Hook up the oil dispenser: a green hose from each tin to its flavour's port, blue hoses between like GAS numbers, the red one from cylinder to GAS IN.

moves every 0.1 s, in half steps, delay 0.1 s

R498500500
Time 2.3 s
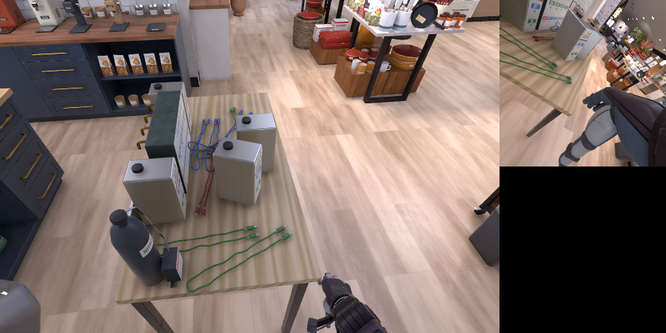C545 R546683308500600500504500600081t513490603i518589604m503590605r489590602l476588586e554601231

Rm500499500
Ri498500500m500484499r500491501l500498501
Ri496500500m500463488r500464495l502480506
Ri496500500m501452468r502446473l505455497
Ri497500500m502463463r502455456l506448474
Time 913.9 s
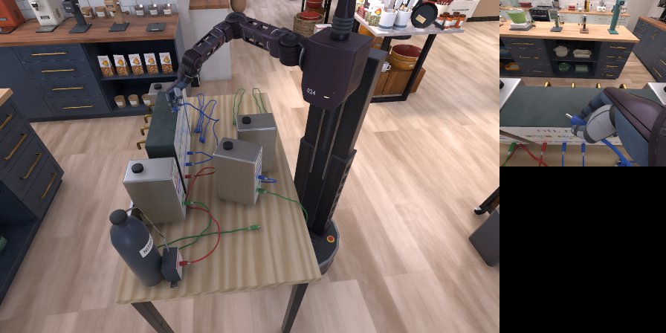C545 R423657489509582443406526523004t514528604i513551606m505538552r492536547l482535543e486600557

hold
hold
hold
hold
hold
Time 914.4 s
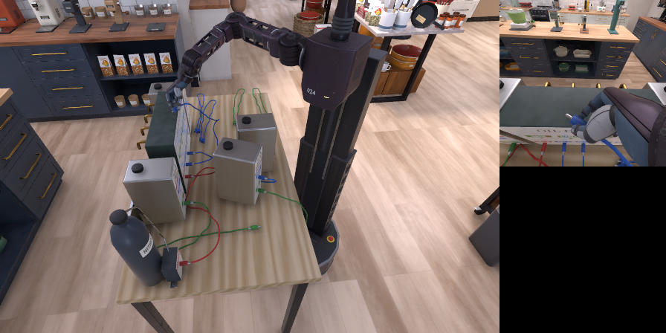C545 R423657489509582443406526523004t514528604i513551606m505538552r492536547l482535543e486600557

hold
hold
hold
hold
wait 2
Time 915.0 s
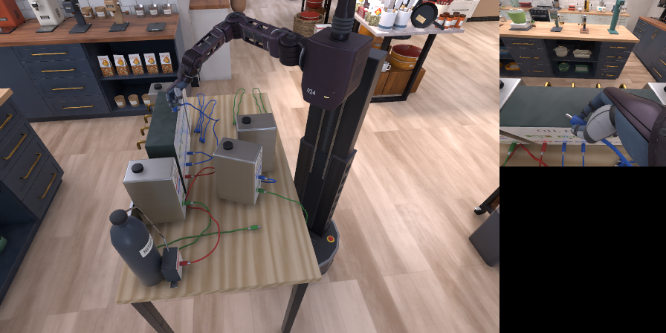C545 R423657489509582443406526523004t514528604i513551606m505538552r492536547l482535543e486600557

hold
hold
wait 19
B501503500
B504511500
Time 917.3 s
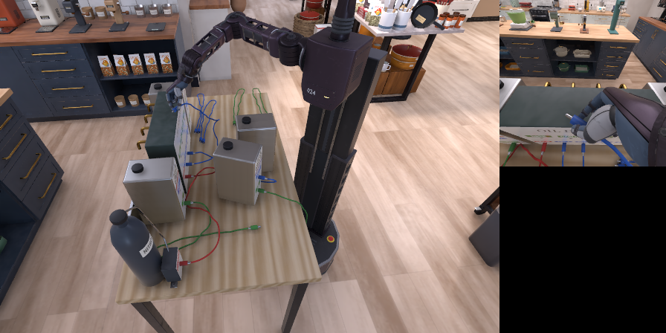C545 R423657489509582443406526523004t513528604i513551606m505538552r492536547l482535543e486600557

B509521499
R506496489 B513530499
R506496487502500502500 B516539499
B519547499
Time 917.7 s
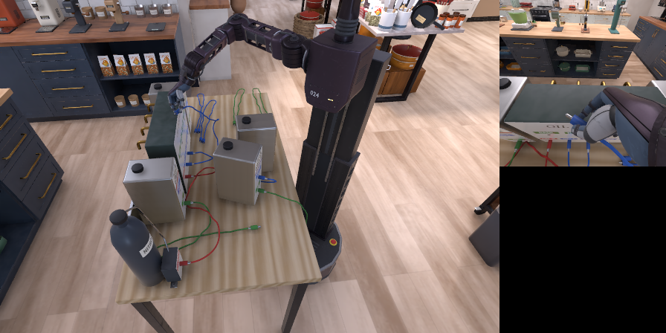C545 R427657482508582443406526523004t513528604i513551606m505538552r492536547l482535543e490600550

B522553498
B524558498
B525561498
B526563498
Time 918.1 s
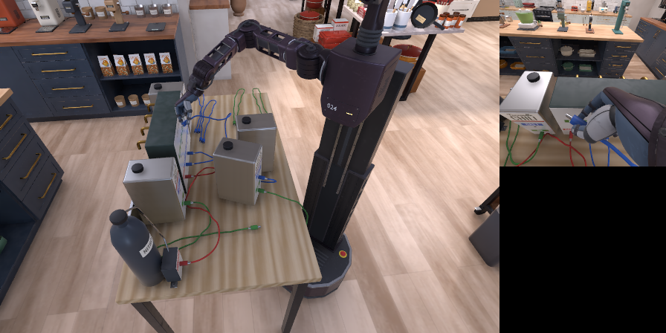C545 R438657461508582443406525524004t513528604i513551606m505538552r492536547l482535543e502600529

B526563498
B525562498
B524559498
B522554498
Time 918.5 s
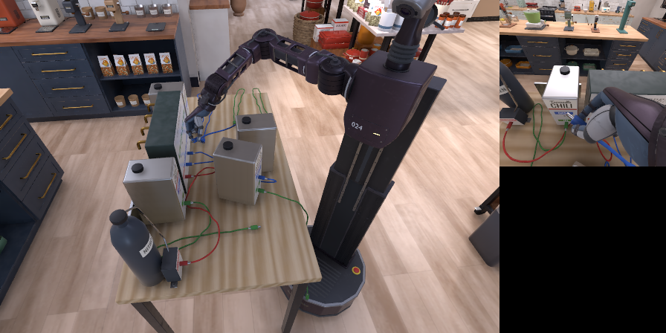C545 R452657436508582444406525524004t514528604i513551606m505538552r492536547l482535543e516600504

B520548498
B517541499
B514533499
B509523499
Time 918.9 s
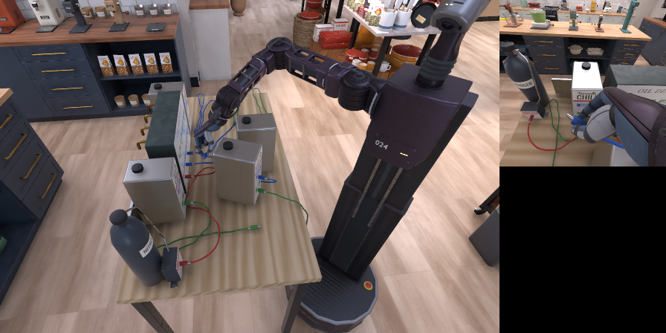C545 R462657416507582444406525525004t513528604i513551606m505538552r492536547l482535543e527600484

B505513500
hold
hold
hold
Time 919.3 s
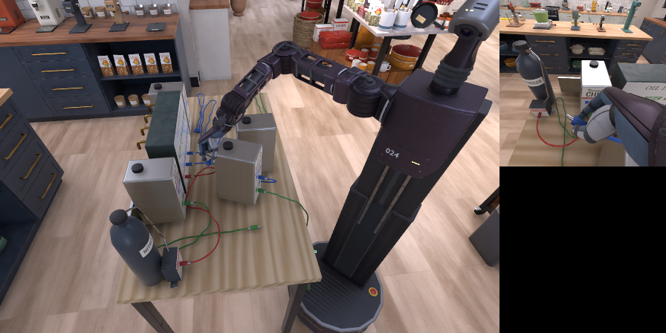C545 R466657410507582444406525525004t513528604i513551606m505538552r492536547l482535543e530600477

hold
hold
hold
Rt503516495
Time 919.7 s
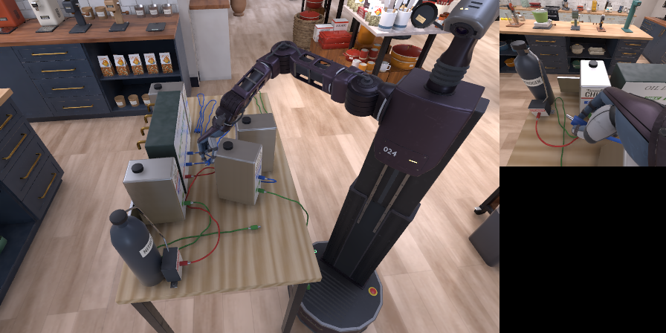C545 R465657411507582444407525525004t513528604i513551606m505538552r492536547l482535543e530600478

hold
hold
hold
hold
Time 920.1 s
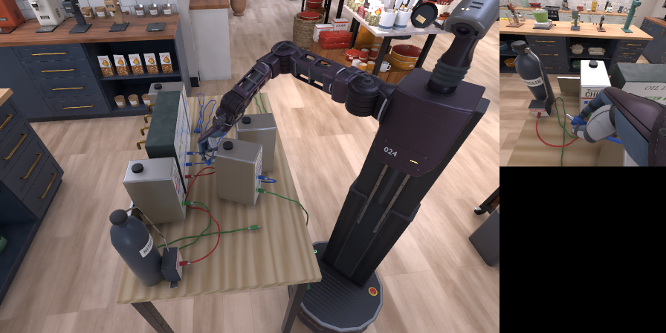C545 R465657411507582443406525525004t513528605i513551606m505538552r492536547l482535543e530600478

hold
hold
hold
hold
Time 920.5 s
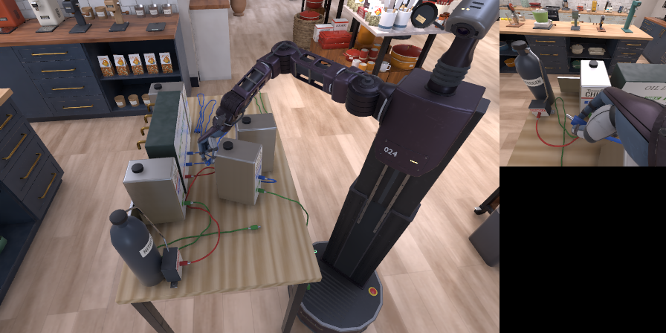C545 R465657411507582443406525525004t513528605i513551606m505538552r492536547l482535543e530600478

hold
hold
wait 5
Rt503516494i502485495
hold
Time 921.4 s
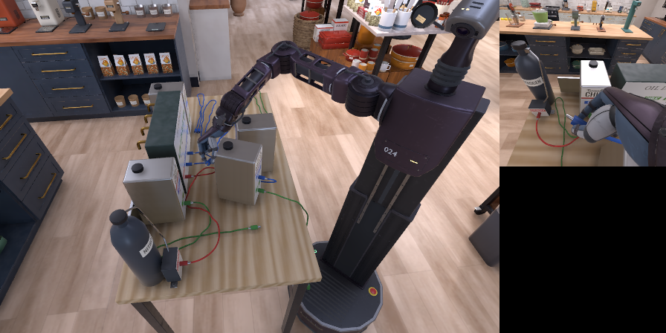C545 R465657411507582443406525525004t513528605i513551606m505538552r492536547l482535543e530600478

hold
hold
hold
hold
